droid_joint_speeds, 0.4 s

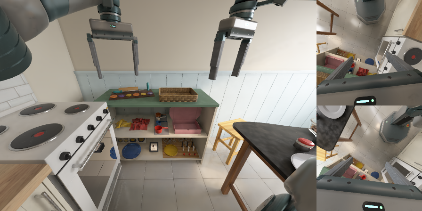R joints 4 135 20 94 139 -106 18, 387 -462 345, 0 0 -100, 0 100 0, 128. L joints 131 -14 -98 30 -53 115 -130, 593 -105 346, 0 0 -100, 0 100 0, 128. Torso joints 523. Base. Head -27 26. Camera 133 -44 419, 80 -41 -44, -46 -89 0

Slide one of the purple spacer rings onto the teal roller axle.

[0.00, 0.00, 0.00, 0.00, 0.00, 0.00, 0.00, 0.00, 0.00, 0.00, 0.00, 0.00, 0.00, 0.00, 0.00, 0.00, 0.000, 0.199, -0.090, 0.040, 0.00, 0.00]
